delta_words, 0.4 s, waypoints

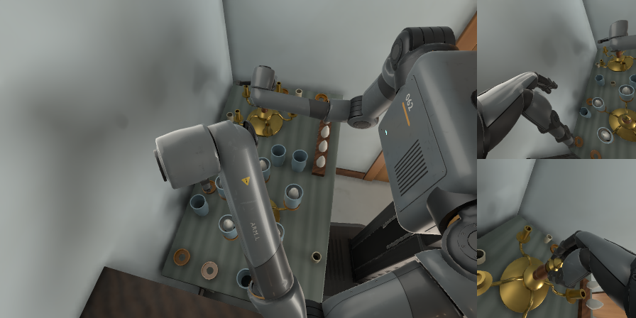R 40 838 805, 0 100 0, 27 0 96, 19, tips 17 28 123, 25 65 124, 6 62 124, -14 42 57. L -141 494 284, 0 100 1, 55 1 -83, 96, tips 17 13 122, 29 -106 123, 6 -107 125, -13 -40 67. Base. Camera 1018, -7 86 51, 100 8 0

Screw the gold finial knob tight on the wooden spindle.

R left 2 near 1 ccw 7 open 5t500497500i500503500m500503500r500499500 L right 0 tipaway 0t500500500r500500500
